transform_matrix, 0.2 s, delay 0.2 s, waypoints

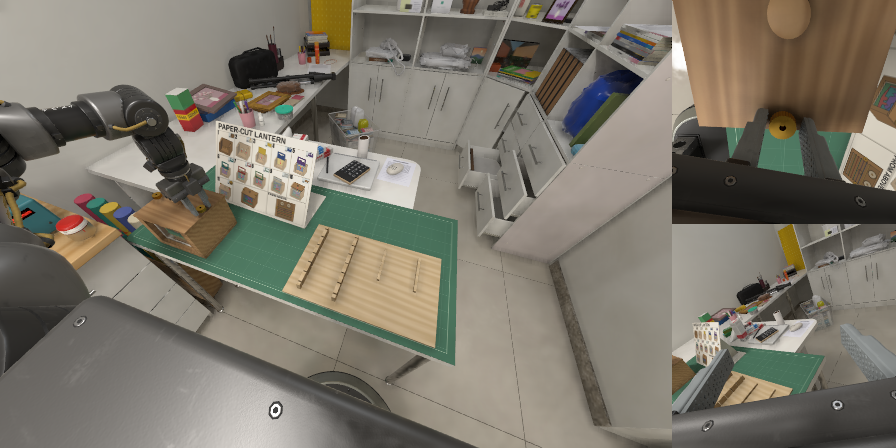R 413 -438 383, 83 56 -7, 54 -83 -15, 110. L 453 565 160, 0 0 -100, 98 -21 0, 33. Base. Head 18 49. Camera 124 24 642, 62 20 -76, 31 -95 0
right matrix: 0.140 0.542 0.829 0.413 -0.084 -0.827 0.555 -0.438 0.987 -0.147 -0.070 0.383; gripper: 0.110
left matrix: 0.214 0.977 0.004 0.453 0.977 -0.214 0.003 0.565 0.004 0.003 -1.000 0.160; gripper: 0.033
base: 0.000 0.000 0.000
head: 0.317 0.861

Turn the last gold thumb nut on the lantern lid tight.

right matrix: 0.139 0.542 0.829 0.414 -0.084 -0.827 0.555 -0.439 0.987 -0.147 -0.070 0.383
left matrix: -0.652 0.758 0.004 0.452 0.758 0.652 0.001 0.565 -0.002 0.004 -1.000 0.160
head: 0.316 0.861
